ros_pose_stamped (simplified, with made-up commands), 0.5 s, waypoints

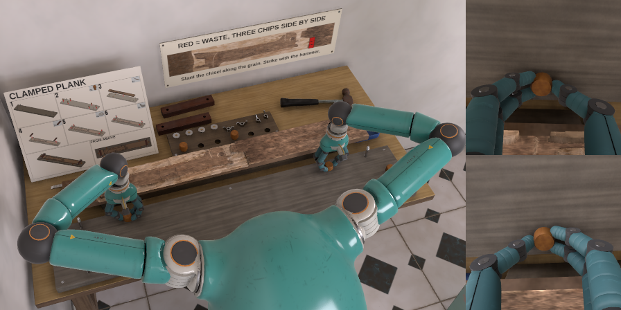R 412 -325 19, 0 0 -100, 0 100 0, 18, tips 0 -19 145, 12 17 147, -12 16 146. L 410 337 18, 0 1 -100, 1 100 1, 17, tips 0 17 145, 12 -18 146, -12 -17 146. Base. Camera -540 304 1376, 61 -19 -77, -30 -95 0
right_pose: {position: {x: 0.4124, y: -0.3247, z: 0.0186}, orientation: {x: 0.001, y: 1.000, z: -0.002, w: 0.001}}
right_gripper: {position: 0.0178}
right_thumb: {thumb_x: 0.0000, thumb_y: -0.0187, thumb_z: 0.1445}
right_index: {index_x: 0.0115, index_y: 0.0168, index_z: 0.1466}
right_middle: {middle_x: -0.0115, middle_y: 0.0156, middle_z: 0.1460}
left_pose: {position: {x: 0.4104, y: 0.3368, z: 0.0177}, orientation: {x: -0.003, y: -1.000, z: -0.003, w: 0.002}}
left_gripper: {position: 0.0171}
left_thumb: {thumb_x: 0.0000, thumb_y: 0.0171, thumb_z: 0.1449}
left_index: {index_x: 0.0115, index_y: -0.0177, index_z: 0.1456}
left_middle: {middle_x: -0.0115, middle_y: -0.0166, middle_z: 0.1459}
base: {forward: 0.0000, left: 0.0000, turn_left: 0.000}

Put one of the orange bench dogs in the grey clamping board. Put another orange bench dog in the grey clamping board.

right_pose: {position: {x: 0.4125, y: -0.3246, z: 0.0187}, orientation: {x: 0.001, y: 1.000, z: 0.000, w: 0.000}}
right_gripper: {position: 0.0215}
right_thumb: {thumb_x: 0.0000, thumb_y: -0.0215, thumb_z: 0.1450}
right_index: {index_x: 0.0115, index_y: 0.0190, index_z: 0.1469}
right_middle: {middle_x: -0.0115, middle_y: 0.0179, middle_z: 0.1461}
left_pose: {position: {x: 0.4104, y: 0.3365, z: 0.0176}, orientation: {x: -0.002, y: -1.000, z: -0.004, w: 0.005}}
left_gripper: {position: 0.0208}
left_thumb: {thumb_x: 0.0000, thumb_y: 0.0198, thumb_z: 0.1450}
left_index: {index_x: 0.0115, index_y: -0.0201, index_z: 0.1457}
left_middle: {middle_x: -0.0115, middle_y: -0.0189, middle_z: 0.1462}
base: {forward: 0.0001, left: 0.0003, turn_left: 0.001}
